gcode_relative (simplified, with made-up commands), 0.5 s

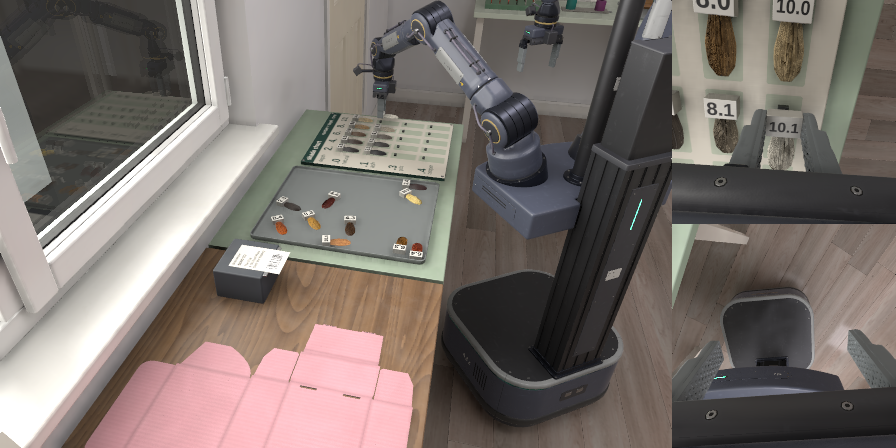R 361 -109 241, 0 0 -100, 0 -100 0, 110. L 603 305 49, 0 0 -100, 82 -57 0, 29. Base. Camera -992 1068 815, 77 -29 -58, -35 -94 0

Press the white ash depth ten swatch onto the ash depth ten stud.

T2 G91 G1 X-1.1 Y1.2 Z-11.0 A0.0 B0.0 C0.0 S19.5
